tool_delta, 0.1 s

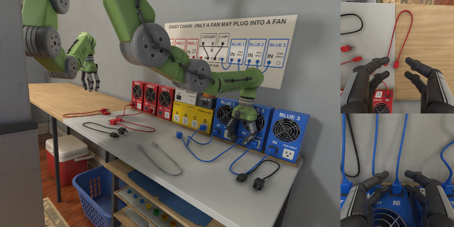R 323 292 777, 1 100 0, -78 1 63, 33, tips 19 -25 146, 18 24 146, -18 25 147, -18 -24 146. L -438 188 1120, 5 100 7, -76 -1 65, 34, tips 18 25 147, 18 -25 147, -18 -25 147, -18 25 147. Base. Camera 344, 2 26 97, 100 -9 0

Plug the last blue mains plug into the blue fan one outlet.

R500500501500500500503t500499500i500503500m500502500r500497501 L500500500500500500501t500500501i500500500m500500500r500500500 B500500500
